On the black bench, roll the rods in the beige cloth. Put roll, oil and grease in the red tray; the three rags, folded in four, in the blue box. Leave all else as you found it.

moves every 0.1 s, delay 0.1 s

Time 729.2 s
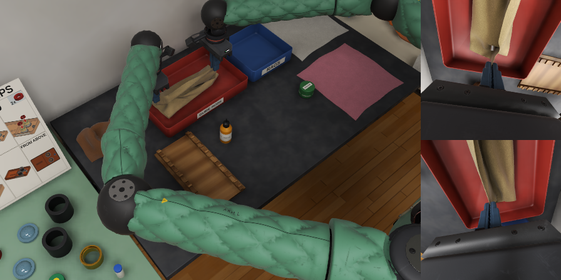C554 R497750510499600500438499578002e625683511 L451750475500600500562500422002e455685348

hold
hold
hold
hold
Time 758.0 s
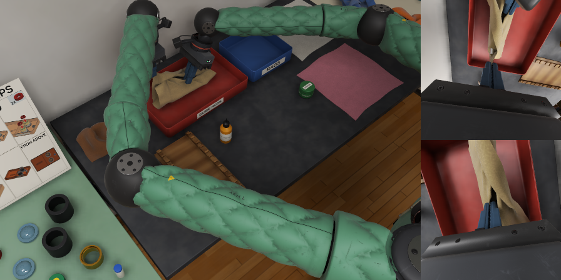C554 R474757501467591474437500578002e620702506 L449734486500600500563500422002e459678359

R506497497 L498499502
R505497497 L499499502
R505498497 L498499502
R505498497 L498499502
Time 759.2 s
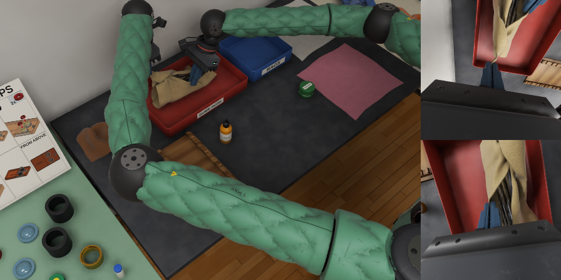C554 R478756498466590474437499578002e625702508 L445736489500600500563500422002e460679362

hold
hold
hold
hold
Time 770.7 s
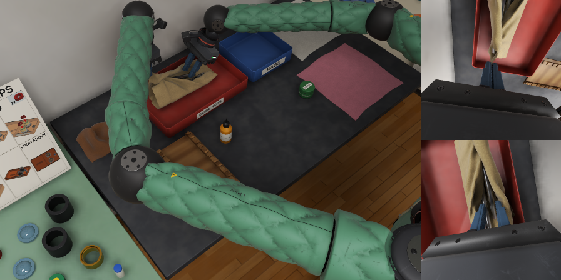C554 R474757511454587481437484576022e626700509 L445737489500600500563500422002e460680362

hold
hold
hold
hold
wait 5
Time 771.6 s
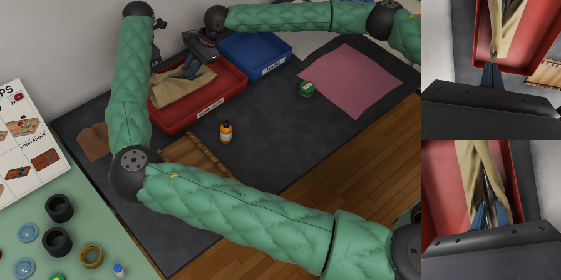C554 R474757511454587481437484576022e626700509 L445737489500600500563500422002e460680362

hold
hold
hold
hold
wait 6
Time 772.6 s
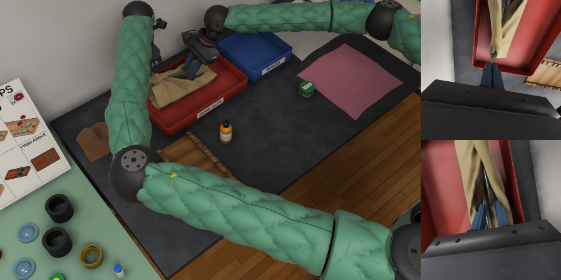C554 R474757511454587481437484576022e626700509 L445737489500600500563500422002e460680362

hold
R500500499
R499501499
R499503499
R498504499
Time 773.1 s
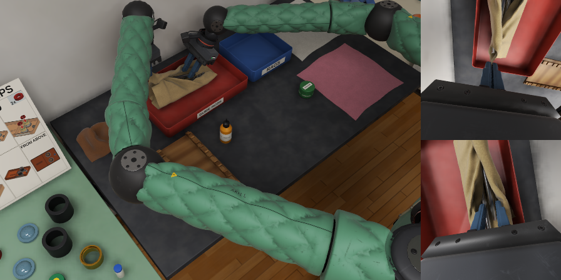C554 R473758511454587481437484576022e626701509 L445737489500600500563500422002e460680362

R498503499
R499502499
hold
hold
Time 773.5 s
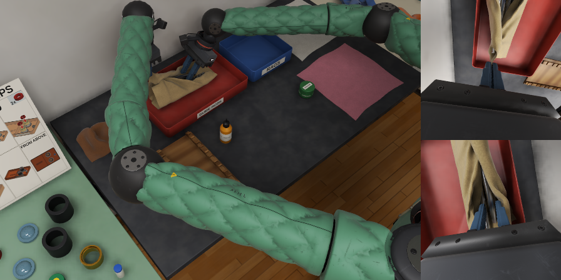C554 R472760511454587481437484576022e624702508 L445737489500600500563500422002e460680362

hold
hold
R501498499500500500478
hold
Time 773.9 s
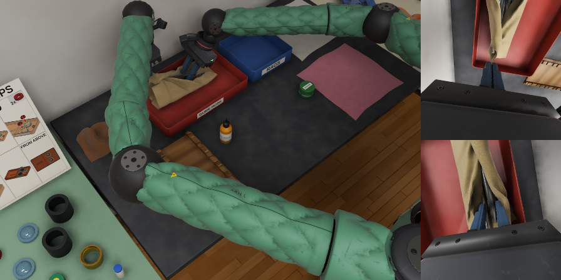C554 R472760511454587481437484576022e624702508 L445737489500600500563500422002e460680362

hold
R502498500
hold
hold
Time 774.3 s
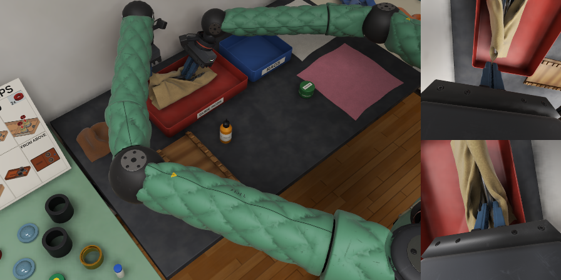C554 R472760511454587481438484576011e624702508 L445737489500600500563500422002e460680362

hold
hold
hold
hold
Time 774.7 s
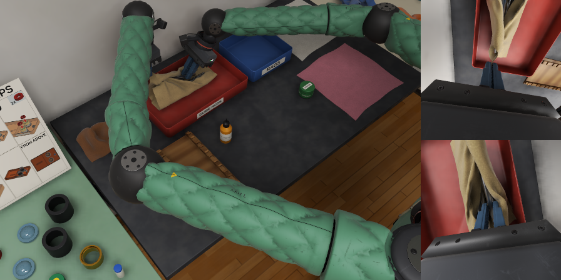C554 R472760511454587481438484577011e624702508 L445737489500600500563500422002e460680362

hold
hold
hold
hold
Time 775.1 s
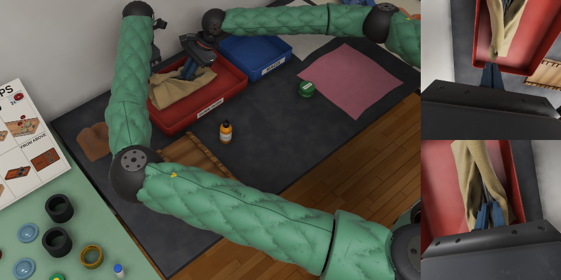C554 R472760511454587481438484577011e624702508 L445737489500600500563500422002e460680362

hold
hold
hold
hold
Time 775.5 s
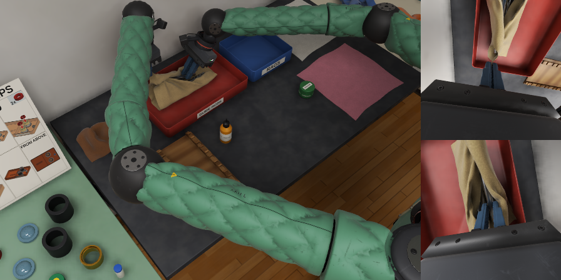C554 R472760511454587481438484577011e624702508 L445737489500600500563500422002e460680362

hold
hold
R502497500501499499500
R503496501502499497500
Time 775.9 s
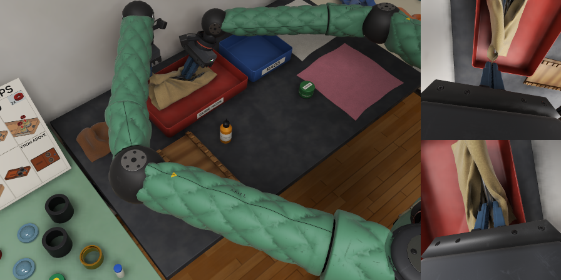C554 R472760511454587481438484576011e624702508 L445737489500600500563500422002e460680362

R505495502503499494500
R506494503504498492500
R506492503504498491500
R506492503504498491500e477486490
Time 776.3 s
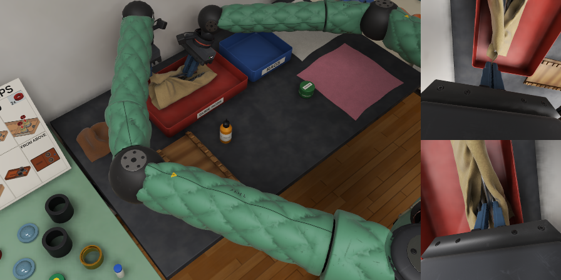C554 R474759512463591484435487575011e622699508 L445737489500600500563500422002e460680362

R508494505503498492500e480489491
R509495507503499494500e485498492
R509499506e490504494 L502497500
R509500507
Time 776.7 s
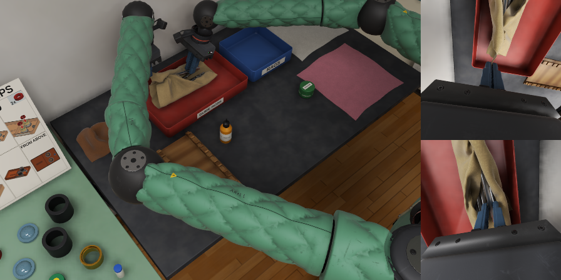C554 R476757514472595487433491574011e618693507 L445737489500600500563500422002e460680362

R509501507
R509501507
R510501507
R510501508
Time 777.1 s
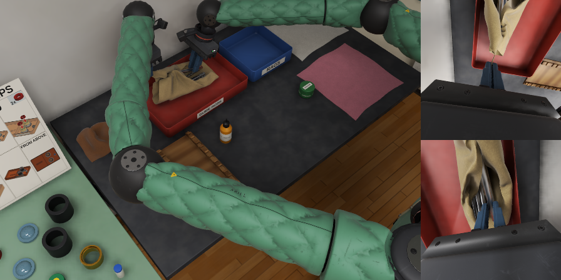C554 R479758517472595487433491574011e620693508 L446737489500600500563500422002e460680362

R510502508
R511503509
R511503509
R512503509
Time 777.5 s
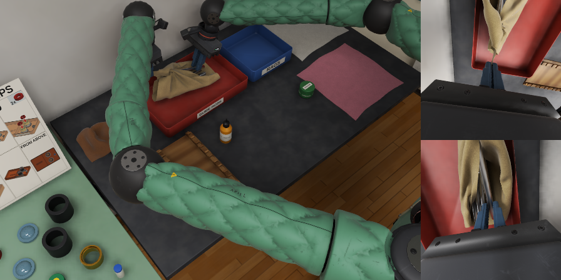C554 R481759520472595487433491574010e623694509 L446737490501600500563500422002e460680362

R510503507
R506500505
R504499502
R502498500
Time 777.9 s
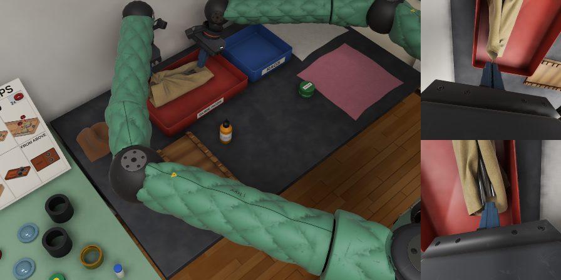C554 R485760523473595487433491573000e626695510 L445737489500600500563500422002e460680362

hold
R502498499 L502498499
hold
hold
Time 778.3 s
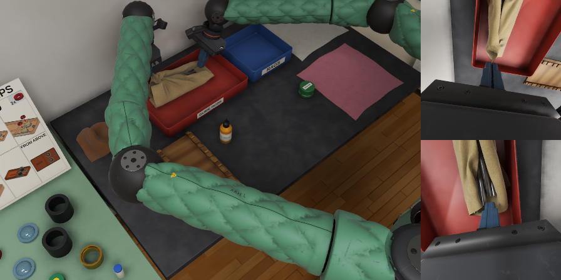C554 R485760523473595487432491573000e626695510 L445737489500600500563500422002e460680362

hold
R501497499
R499495498
R497491496
R495489494
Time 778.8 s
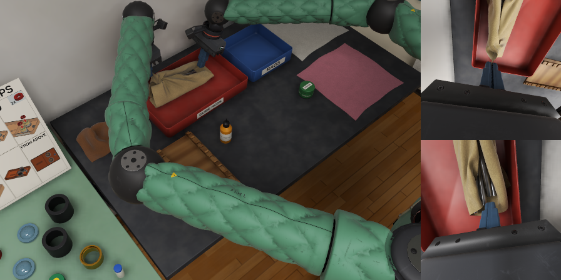C554 R484759522473595487433491573000e625694510 L445737489500600500563500422002e460680362

R493489492499500502500
R492489492498500505500
R491490492498501507500
R490491491497501508500
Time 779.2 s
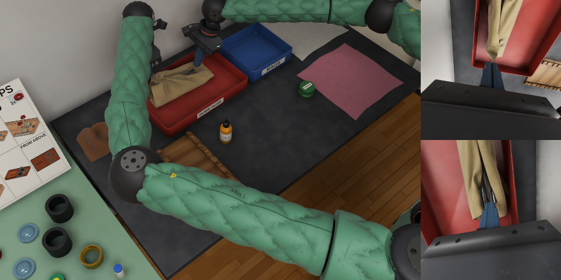C554 R480755519468594486433489574000e625695510 L445737489500600500563500422002e460680362

R489492490496501509500
R490492491496502509500
R493493493497501507500e494508496
R497495496499500504500e492507495
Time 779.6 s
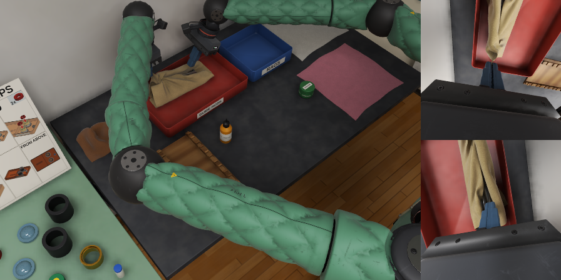C554 R475752515457588481437485576000e626698510 L445737489500600500563500422002e460680362

R499496498e491507494
hold
hold
hold
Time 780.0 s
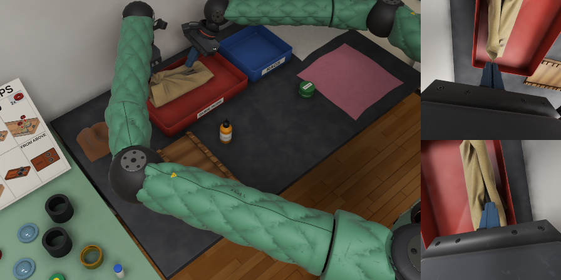C554 R474752515455587481437483576000e626698510 L445737489500600500563500422002e460680362

hold
hold
hold
hold
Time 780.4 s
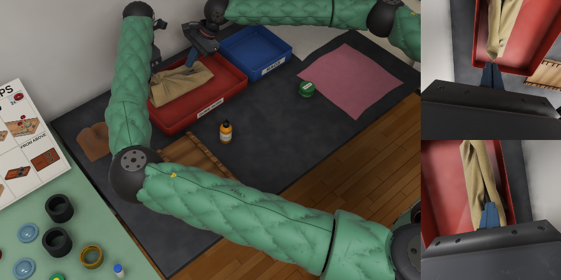C554 R474752515455587481437483576000e626698510 L445737489500600500563500422002e460680362

hold
hold
hold
hold
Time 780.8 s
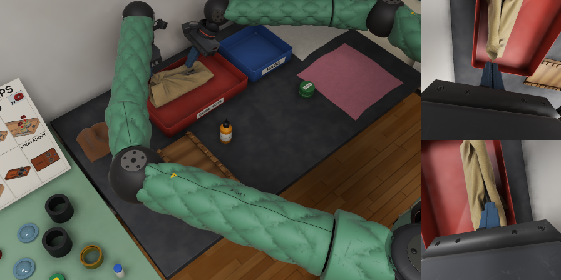C554 R474752515455587481437483576000e626698510 L445737489500600500563500422002e460680362

hold
hold
hold
hold
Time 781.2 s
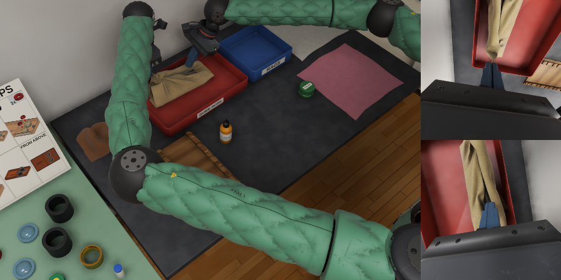C554 R474752515455587481437483576000e626698510 L445737489500600500563500422002e460680362

hold
hold
hold
hold
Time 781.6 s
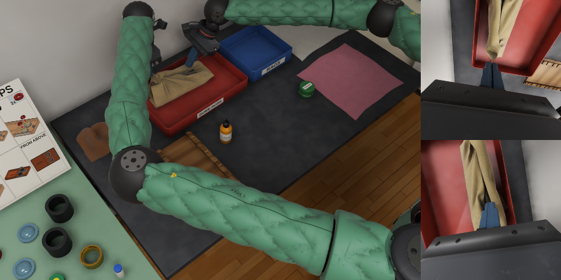C554 R474752515455587481437483576000e626698510 L445737489500600500563500422002e460680362

hold
hold
R502500500499500500500
R502502500499500499500
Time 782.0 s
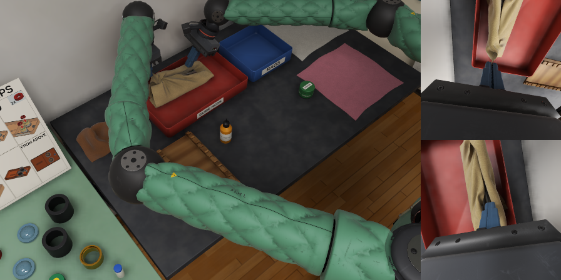C554 R474752515455587481437484576000e626698510 L445737489500600500563500422002e460680362

R503505500499500497500
R504507499498500496500
R504508499498499496500
R504508500499499496500
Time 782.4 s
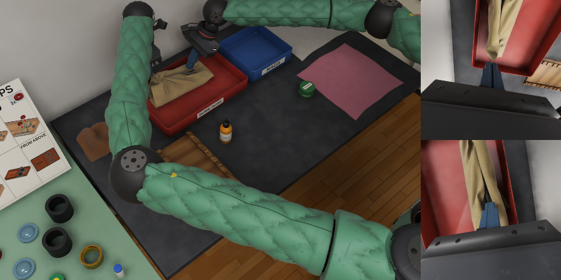C554 R475755515458588479436488576000e625699509 L445737489500600500563500422002e460680362

R503507500499499496500
R502506498498499497500
R499502497499500498500
R498498496
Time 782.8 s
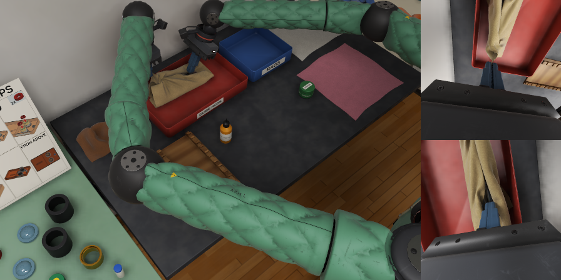C554 R476759515464590476434494575000e622700507 L445737489500600500563500422002e460680362

R496495495
R496495495
R496494495
R497494496
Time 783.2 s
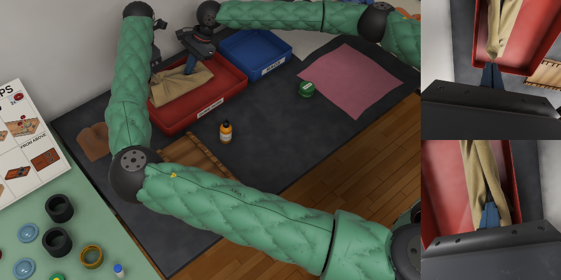C554 R474758513465590476434494575000e620700506 L445737489500600500563500422002e460680362

R498495496
R498496497
Re487502492
hold
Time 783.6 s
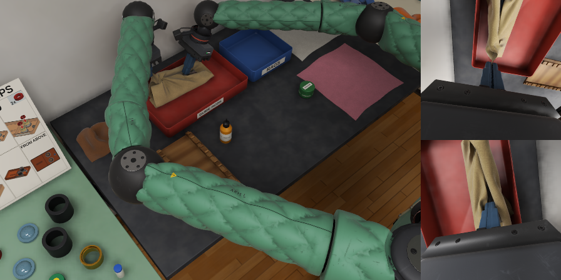C554 R472757511465590476434494575000e618699505 L445737489500600500563500422002e460680362

hold
hold
hold
R502498500500500500522
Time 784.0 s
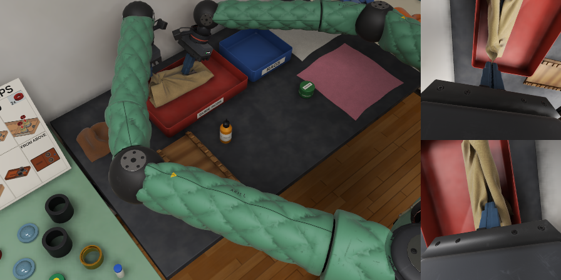C554 R472757511464590476434494575000e618699506 L445737489500600500563500422002e460680362

hold
hold
hold
hold
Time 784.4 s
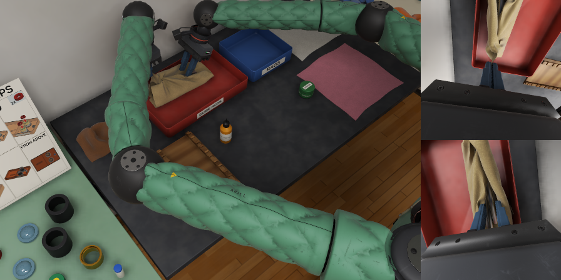C554 R472757511465590476434494575022e618699506 L445737489500600500563500422002e460680362

hold
hold
R501500499
R500501498
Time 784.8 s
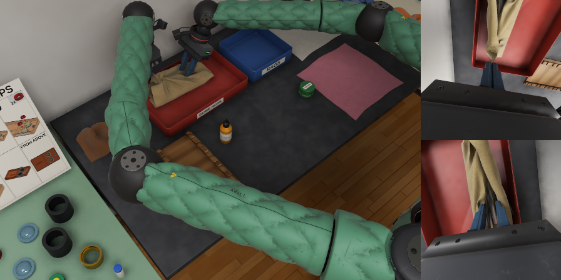C554 R472757511465590476434494575022e618699506 L445737489500600500563500422002e460680362

R500502498
R499503498
R499504498
R499504498
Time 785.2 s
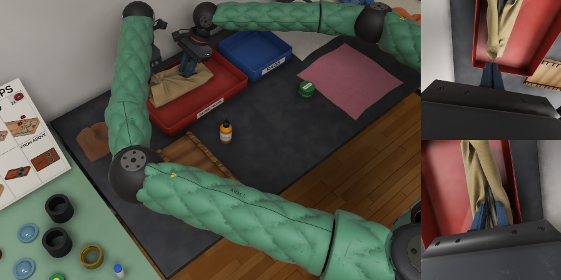C554 R471758511465590476434494575022e617700505 L445737489500600500563500422002e460680362

R500503499
R501502499
hold
hold
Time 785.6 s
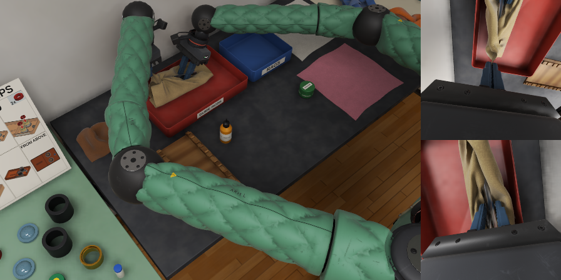C554 R470761510465590476434494575022e616701504 L445737489500600500563500422002e460680362

hold
hold
hold
hold
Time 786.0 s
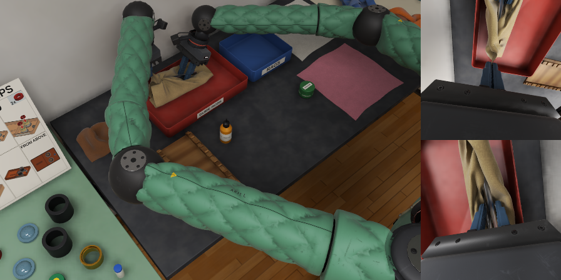C554 R470761510465590476434494575022e616701504 L445737489500600500563500422002e460680362

hold
hold
hold
hold
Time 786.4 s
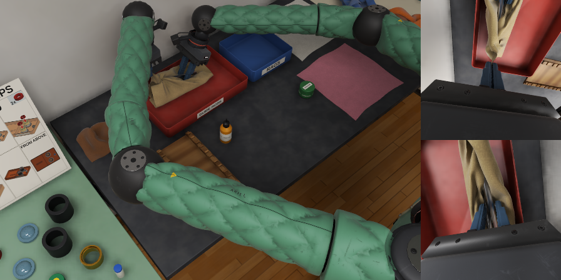C554 R470761510465590476434494575022e616701504 L445737489500600500563500422002e460680362

hold
hold
hold
hold
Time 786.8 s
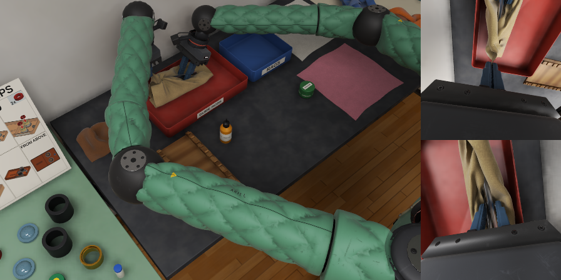C554 R470761510465590476434494575022e616701504 L445737489500600500563500422002e460680362

hold
hold
hold
hold
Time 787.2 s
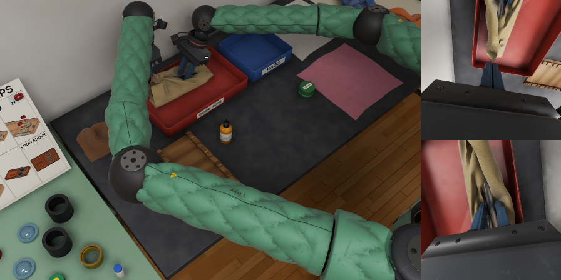C554 R470761510465590476434494575022e616701504 L445737489500600500563500422002e460680362

hold
hold
hold
hold
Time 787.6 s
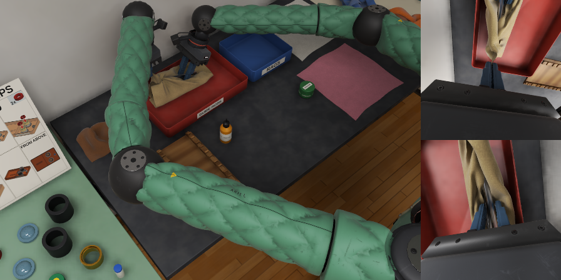C554 R470761510465590476434494575022e616701504 L445737489500600500563500422002e460680362

hold
hold
hold
hold
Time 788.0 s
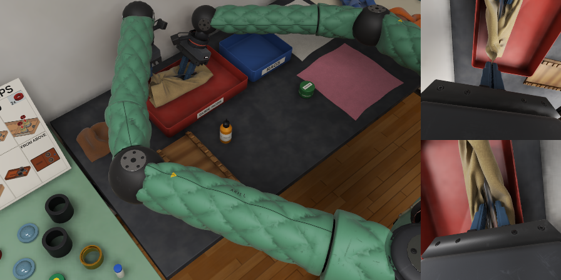C554 R470761510465590476434494575022e616701504 L445737489500600500563500422002e460680362

hold
hold
hold
hold
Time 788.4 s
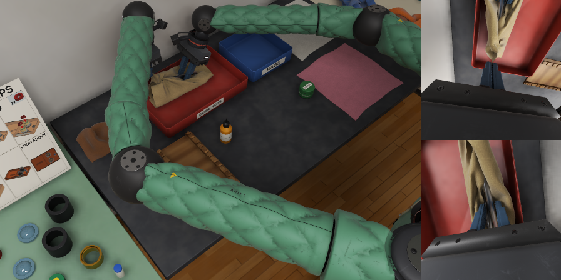C554 R470761510465590476434494575022e616701504 L445737489500600500563500422002e460680362

hold
hold
hold
hold
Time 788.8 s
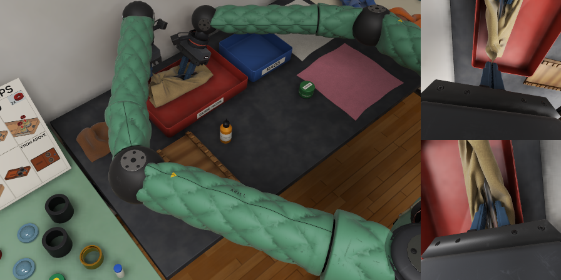C554 R470761510465590476434494575022e616701504 L445737489500600500563500422002e460680362

hold
hold
R501498499500500500490
R501498499500500500490
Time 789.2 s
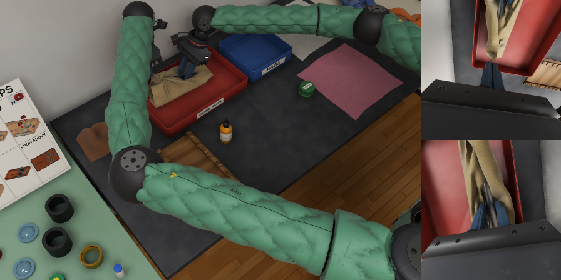C554 R470761510465590476434494575022e616701504 L445737489500600500563500422002e460680362

R502498500500500500491
R502498500500500500494
R502498500500500500494
R501498499500500500494
